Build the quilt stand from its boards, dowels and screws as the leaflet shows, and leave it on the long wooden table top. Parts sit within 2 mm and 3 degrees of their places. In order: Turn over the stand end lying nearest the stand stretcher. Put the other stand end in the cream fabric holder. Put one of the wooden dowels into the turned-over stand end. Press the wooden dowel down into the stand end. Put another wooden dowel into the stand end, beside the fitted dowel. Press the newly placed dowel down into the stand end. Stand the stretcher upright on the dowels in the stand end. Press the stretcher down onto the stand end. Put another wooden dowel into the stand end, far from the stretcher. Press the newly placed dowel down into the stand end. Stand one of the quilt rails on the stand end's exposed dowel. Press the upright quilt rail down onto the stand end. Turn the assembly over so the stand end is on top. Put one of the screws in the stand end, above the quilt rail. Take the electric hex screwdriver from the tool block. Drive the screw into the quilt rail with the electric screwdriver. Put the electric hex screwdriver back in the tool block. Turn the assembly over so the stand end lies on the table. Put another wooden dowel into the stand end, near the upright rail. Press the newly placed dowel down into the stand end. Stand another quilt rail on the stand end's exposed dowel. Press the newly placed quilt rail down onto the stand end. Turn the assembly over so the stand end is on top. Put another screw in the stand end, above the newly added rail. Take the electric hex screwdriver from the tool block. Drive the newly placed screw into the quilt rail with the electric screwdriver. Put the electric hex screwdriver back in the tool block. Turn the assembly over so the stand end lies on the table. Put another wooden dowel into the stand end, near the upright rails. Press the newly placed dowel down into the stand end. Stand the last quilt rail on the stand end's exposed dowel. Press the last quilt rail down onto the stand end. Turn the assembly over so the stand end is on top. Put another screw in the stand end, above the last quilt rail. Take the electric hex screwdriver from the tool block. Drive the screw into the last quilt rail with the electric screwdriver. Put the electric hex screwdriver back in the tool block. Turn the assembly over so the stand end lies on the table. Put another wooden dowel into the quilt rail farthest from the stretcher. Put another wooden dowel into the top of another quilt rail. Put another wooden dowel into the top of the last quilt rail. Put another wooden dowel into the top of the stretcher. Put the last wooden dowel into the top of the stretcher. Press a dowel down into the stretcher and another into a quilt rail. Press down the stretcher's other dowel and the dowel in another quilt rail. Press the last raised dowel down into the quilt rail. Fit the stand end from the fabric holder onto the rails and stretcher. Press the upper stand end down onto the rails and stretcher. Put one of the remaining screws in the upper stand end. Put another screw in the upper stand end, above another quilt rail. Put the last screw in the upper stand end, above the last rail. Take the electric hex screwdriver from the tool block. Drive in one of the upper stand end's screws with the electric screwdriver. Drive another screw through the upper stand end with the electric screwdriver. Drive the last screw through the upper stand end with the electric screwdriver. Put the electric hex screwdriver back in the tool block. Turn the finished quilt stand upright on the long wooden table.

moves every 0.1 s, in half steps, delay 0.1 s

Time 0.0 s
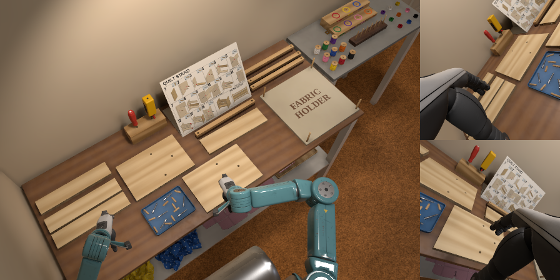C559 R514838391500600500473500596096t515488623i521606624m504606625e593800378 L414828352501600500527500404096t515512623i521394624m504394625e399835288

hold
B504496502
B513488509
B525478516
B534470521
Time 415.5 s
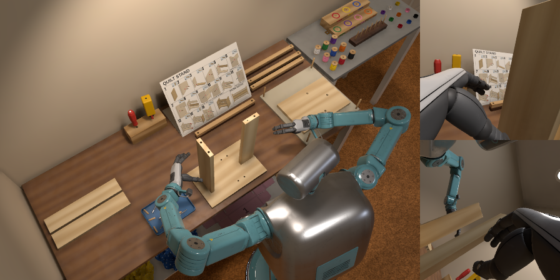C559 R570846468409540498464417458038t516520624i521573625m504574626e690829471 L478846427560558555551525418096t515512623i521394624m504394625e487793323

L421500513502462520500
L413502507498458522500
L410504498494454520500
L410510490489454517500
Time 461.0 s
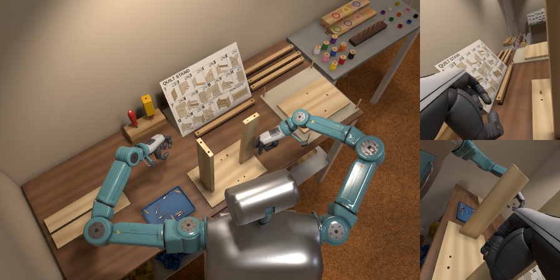C559 R552846439469594485407467484000t521544581i517548624m506544574e639793407 L458841441545589503468520407007t517469607i518438608m507457574e404816350

B462541438
B459544432
B457546429
B458547429
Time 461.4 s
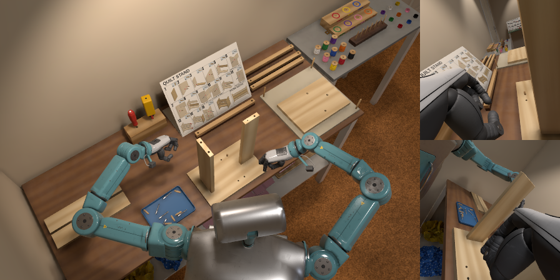C559 R555846414467594493406467506000t521544581i517548624m506544574e634793369 L464841437545589493448520417007t517469607i518438608m507457574e393816359

B460545432
B463540438
B468534448
B475526459
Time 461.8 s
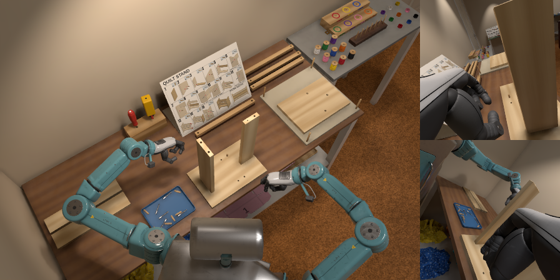C559 R554846397466594498408467521000t521544581i517548624m506544574e623793334 L468841434543589486435520427007t517469607i518438608m507457574e384816371

B484517472
B493508486
hold
hold
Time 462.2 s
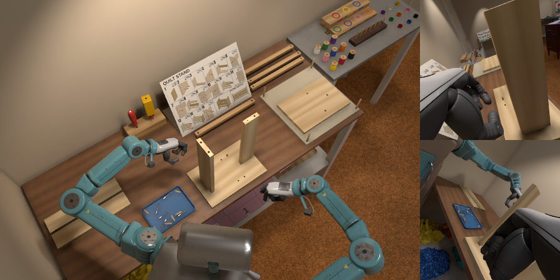C559 R553846392466594500409467526000t521544581i517548624m506544574e619793325 L470841433542589484431520430007t517469607i518438608m507457574e382816375

hold
hold
hold
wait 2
Lt501504505i499494507m499499506
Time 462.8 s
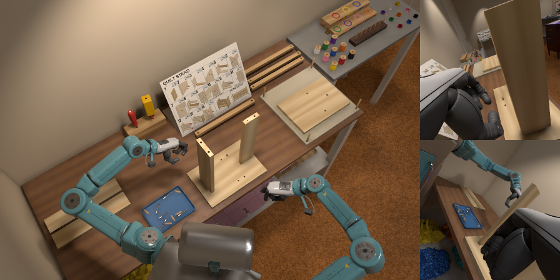C559 R553846392466594500409467526000t521544581i517548624m506544574e619793325 L470841433542589484431520430007t517469607i518438608m507457574e382816374

Lt500517515i497479516m498496525
Lt500532517i499466515m497472545
Lt498536511i503469508m499448543
Lt499527502i502483501m500447526
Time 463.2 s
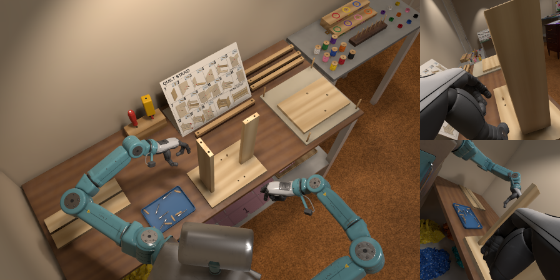C559 R553846392466594500409467526000t521544581i517548624m506544574e619793325 L470841433542589484431520430065t517498625i517403626m505433619e382816374

Lt498514498i502492499m499467506
Li503496499m500482500
hold
Lm500494500
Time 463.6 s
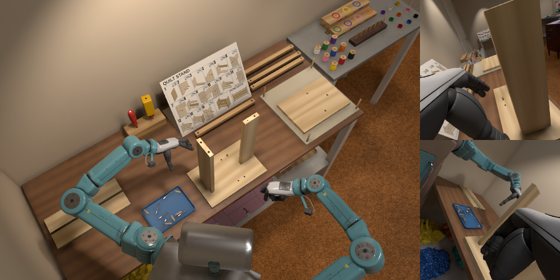C559 R553846392466594500409467526000t521544581i517548624m506544574e619793325 L470841433542589484431520430096t515512623i521395624m504396626e382816374

hold
L498500498t500493502i500502501m500502500
L483506490502508500500t500490502i500508501m500508500
L462514479506518503500t500491501i500511501m500511500
L438522469508530503500i500505500m500510500
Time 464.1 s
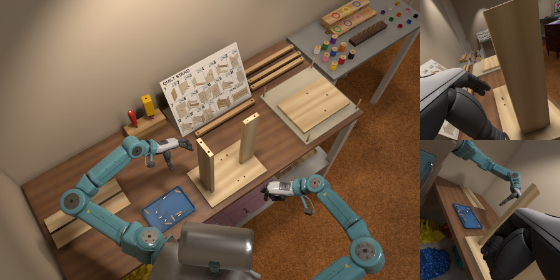C559 R553846392466594500409467526000t521544581i517548624m506544574e619793325 L466842431541590483427521435087t516503625i521403626m504401626e381814371

L423530459510538505500t500497500i500504500m500504500
L412532454514544505500t500497500
L406536450516548505500t500483501i500512501m500504500
L402536447514550505500t500498500i500501500m500501500
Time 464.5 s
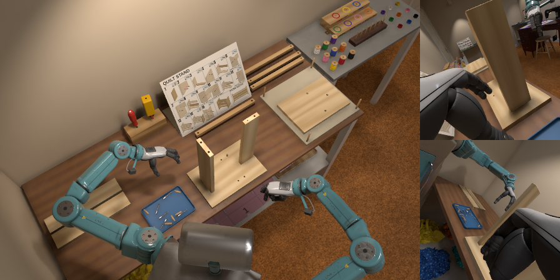C559 R553846392466594500409467526000t521544581i517548624m506544574e619793325 L451848423534592481413523457079t516500625i521407626m504406626e377811361

L402538447513552507500t500486500i500508500m500506499
L402538447513552507500t500507499i500495499m500499500
L402538447513552507500m500499500
L400538445515552507500
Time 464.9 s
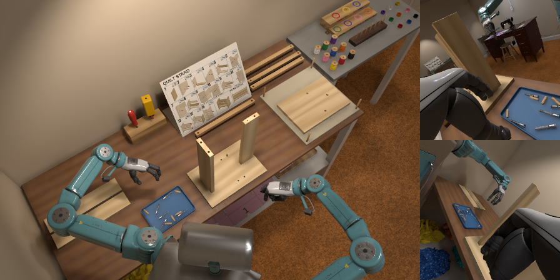C559 R553846392466594500409467526000t521544581i517548624m506544574e619793325 L430856412523595481403522493068t515493625i521411626m504409625e376810355

L400538445515552507500
L402538445513550507500
L402538447513550509500e496502480
L400540447513552509500
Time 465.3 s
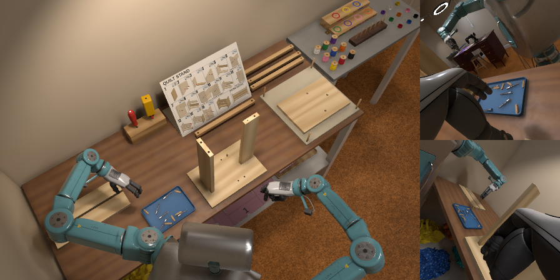C559 R553846392466594500409467526000t521544581i517548624m506544574e619793325 L407865400512598486408516534077t515499624i521407625m504407625e375809350

L398540445513552509500
L400540445513552509500
L402536445515550507500
L412532452513546507500
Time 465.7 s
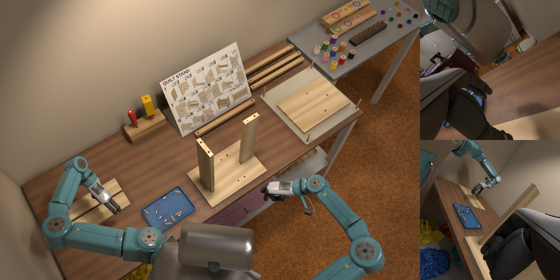C559 R553846392466594500409467526000t521544581i517548624m506544574e619793325 L386873389504600494426507566077t515499624i521407625m504407625e374808345

L425528461509538507500
L446522473507528507500
L465514481506518504500
L483506490
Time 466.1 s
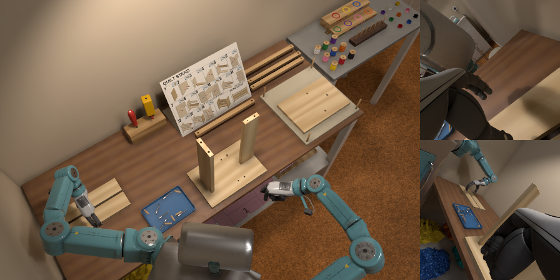C559 R553846392466594500409467526000t521544581i517548624m506544574e619793325 L374877383501600500440501580077t515499624i521407625m504407625e374807341

hold
hold
hold
L500516504
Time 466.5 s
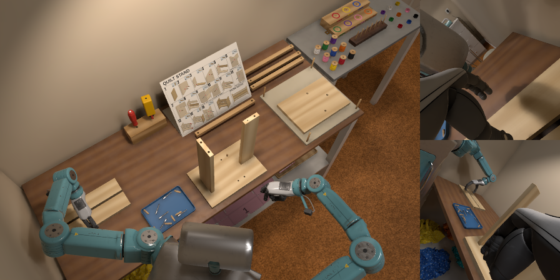C559 R553846392466594500409467526000t521544581i517548624m506544574e619793325 L373877382500600500442500581077t515499624i521407625m504407625e374807340

L499530508500502500500
L499534508
L501528506
L502522504500500502500
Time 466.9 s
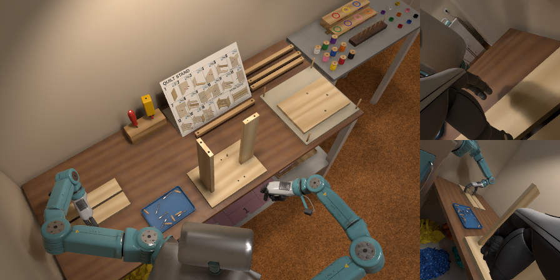C559 R553846392466594500409467526000t521544581i517548624m506544574e619793325 L373884384500600500442500582077t515499624i521407625m504407625e374808344

L500518502
L500514500
L500510498
L504506494
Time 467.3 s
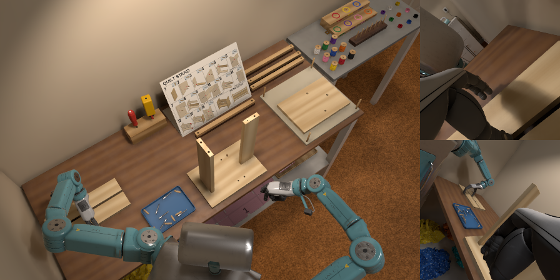C559 R553846392466594500409467526000t521544581i517548624m506544574e619793325 L373886384499600500442499582077t515499624i521407625m504407625e374809345

L507504491
L507502489t499499500
L509502489
L507502491t499496501
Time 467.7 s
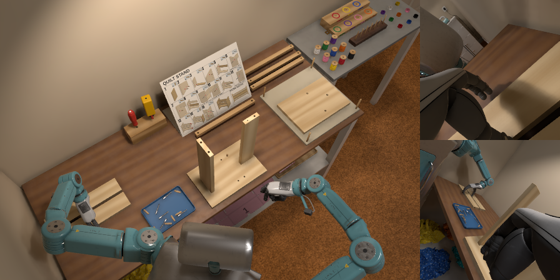C559 R553846392466594500409467526000t521544581i517548624m506544574e619793325 L374887382499600501442499582080t515502624i521407625m504407625e374808343

L502502496t500495501
L496502504t500494501
L493504511t500493501
L495510510t500494501
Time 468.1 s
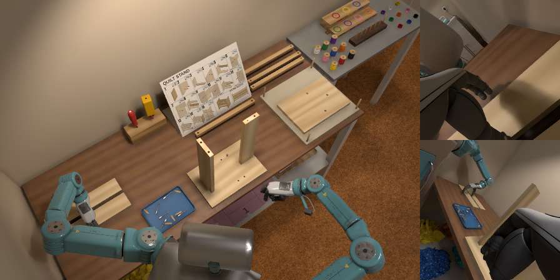C559 R553846392466594500409467526000t521544581i517548624m506544574e619793325 L374887383499600501442499582078t515500624i521407625m504407625e374809344

L498516504t500495501
L500514500
L500508498
Lt500498500
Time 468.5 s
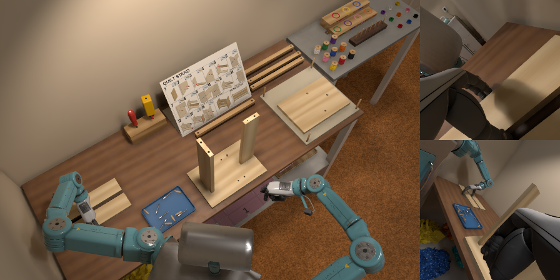C559 R553846392466594500409467526000t521544581i517548624m506544574e619793325 L373890383499600500442500582074t515497625i521407625m504407625e374809345

L500502500t500499499
Lt500500499
Lt500501499
L500500500t500502500
Lt500494500i500506500m500506500
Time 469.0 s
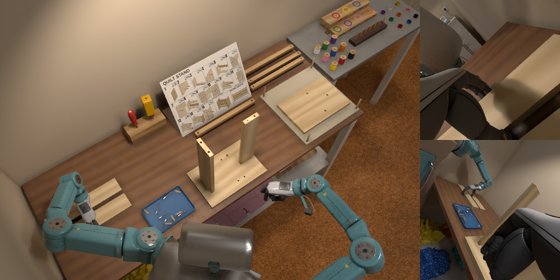C559 R553846392466594500409467526000t521544581i517548624m506544574e619793325 L373890383500600500442500582075t515497624i521407625m504407625e374809346

L500500500500500498500t500489500i500512500m500511500
Li500512500m500512500
Lt500493500i500503500m500500499
Lt501477498i499511500m500504499
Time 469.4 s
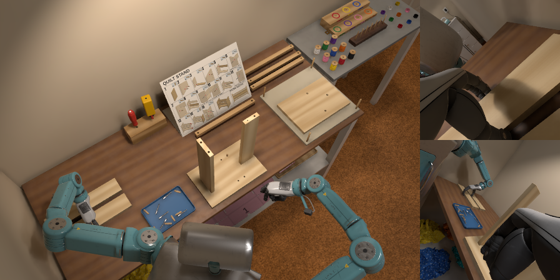C559 R553846392466594500409467526000t521544581i517548624m506544574e619793325 L373890383500600500442500582066t515493624i521413625m504412625e374810346

Lt503462494i499521499m500509499
Lt503460492i499524497m500512498
Lt503459491i500528496m500516498
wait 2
L500494498500498502500
L500482498
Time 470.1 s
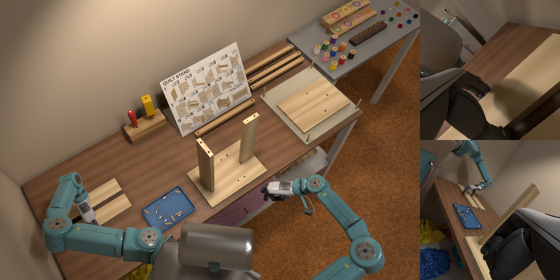C559 R553846392466594500409467526000t521544581i517548624m506544574e619793325 L374889383500600500442500581064t515491625i521413625m504413625e374809345

L500460498e500496482
L500442500
L500426500
L500424500
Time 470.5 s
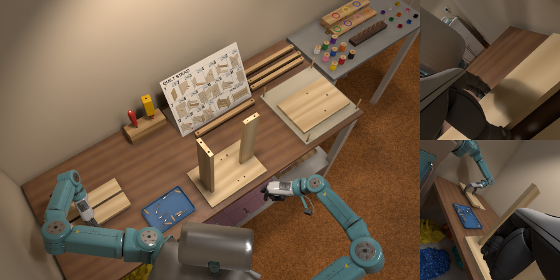C559 R553846392466594500409467526000t521544581i517548624m506544574e619793325 L373879383500600500442500581064t515491625i521413625m504413625e374807341

L500450500
L500480500
hold
hold
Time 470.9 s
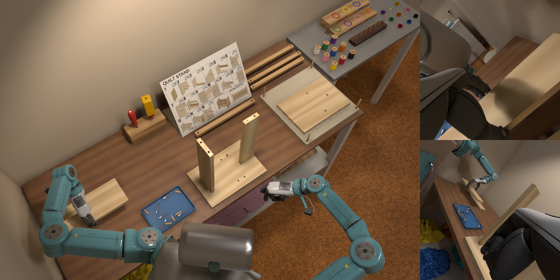C559 R553846392466594500409467526000t521544581i517548624m506544574e619793325 L373872383500600500442500581064t515491625i521413625m504413625e374806340

hold
hold
hold
L502500500
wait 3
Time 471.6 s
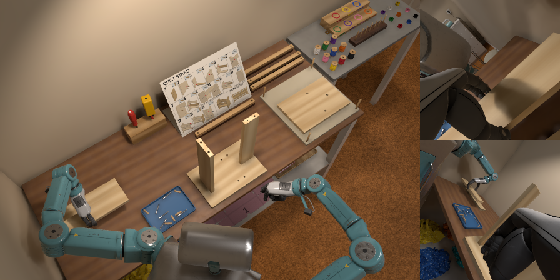C559 R553846392466594500409467526000t521544581i517548624m506544574e619793325 L374872383500600500442500581064t515491625i521413625m504413625e374806340

R500494500 L500494500
R500480498e502494496 L500482500502500500500e498474500
R498464498e501486492 L500466498e498450500
R500450496502500500500e499478492 L498450496e498442500
R500452498e499478492 L498448498e498450500
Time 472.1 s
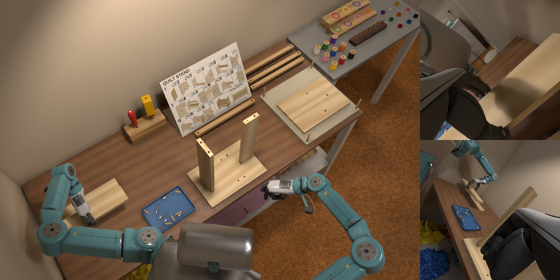C559 R553840392466594500409467526000t521544581i517548624m506544574e619790324 L374867383500600501442499581064t515491625i521413625m504413625e374798340

R502456502e497476494 L500454502e496456500
R500462500e494476497 L502460502e496456502
R500464500e494476497 L500462500e496456502
R500464500e494480497 L500460500e496456502
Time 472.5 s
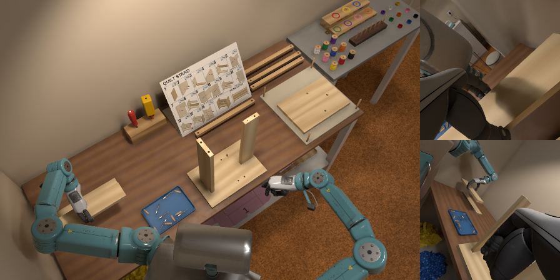C559 R553831392466594500409467525000t521544581i517548624m506544574e618785323 L374858383500600501442499581064t515491625i521413625m504413625e373789340

R502468502e496484500 L500464500e496456504
R502482502498500500500e496494502 L502478500e497464508
Re500506500
L500498502
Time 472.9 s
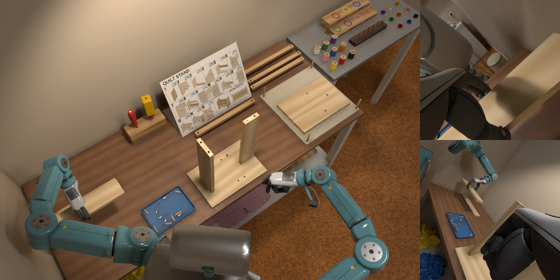C559 R553826392466594500409467526000t521544581i517548624m506544574e617784323 L374853383500600501442499581064t515491625i521413625m504413625e372782341

hold
R500498500 L500496500
hold
B501499500
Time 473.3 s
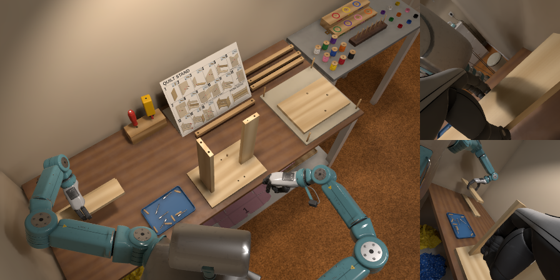C559 R553826392466594500409467526000t521544581i517548624m506544574e617784323 L374853383500600501442499581064t515491625i521413625m504413625e372782341

B508496500
B519490501
L504498502498500500500 B532483501
B542477501
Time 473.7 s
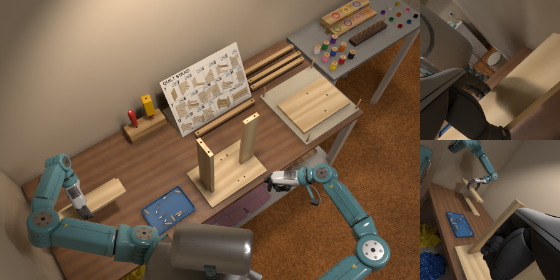C559 R557826395466594500409468525000t521544581i517548624m506544574e624784329 L378853386500600501442499581064t515491625i521413625m504413625e379782346

B549474501
B553472501
B553472501
B549474502
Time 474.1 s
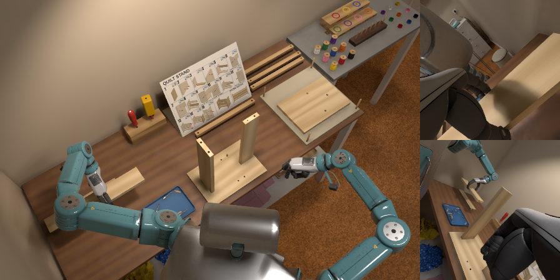C559 R577826411466594500409467525000t521544581i517548624m506544574e644784344 L398853401500600500441500581064t515491625i521413625m504413625e399782361

B543477502
B534482501
B523488500
B510494500
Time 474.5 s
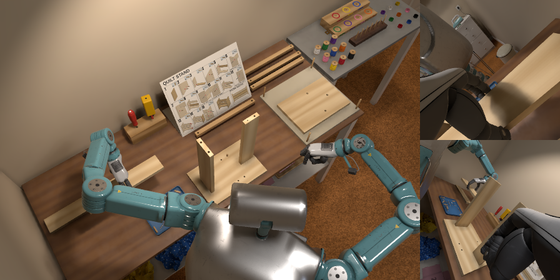C559 R594826424466594499409467525000t521544581i517548624m506544574e658784355 L414853414500600500441500581064t515491625i521413625m504413625e413782371

hold
hold
hold
hold
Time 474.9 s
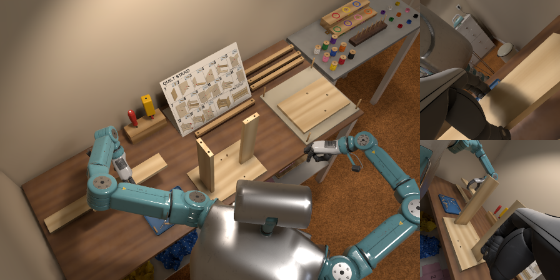C559 R594826424466594499409467525000t521544581i517548624m506544574e658784355 L414853413500600500441500581064t515491625i521413625m504413625e413782371

hold
hold
hold
hold
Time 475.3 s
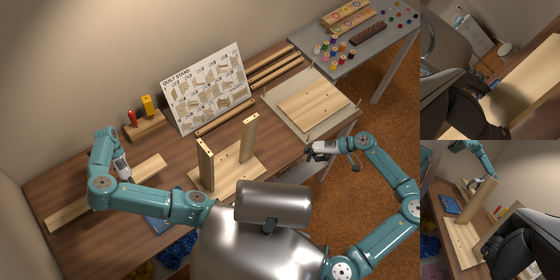C559 R594826424466594499409467525000t521544581i517548624m506544574e658784356 L414853414500600500441500581064t515491625i521413625m504413625e414782371

R490514505498508504500 L508492519504494500500
R477530510497518508500 L515486539508486501500
R465548515495528512500 L525480564512476499500
R458558519493538515500 L531474579516470499500
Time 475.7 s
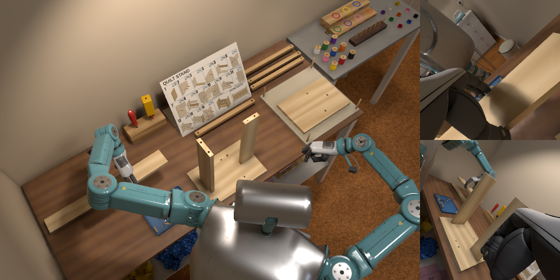C559 R591830425463593501412465533000t521544581i517548624m506544574e659787356 L416851419500600503436497577064t515491625i522413625m504413625e414783374

R450568522492544517500 L538466590516466497500
R446572523492546519500 L542458592517462493500
R442576525492546519500 L546452592517460487500
R442578525492548519500 L549448588515460485500
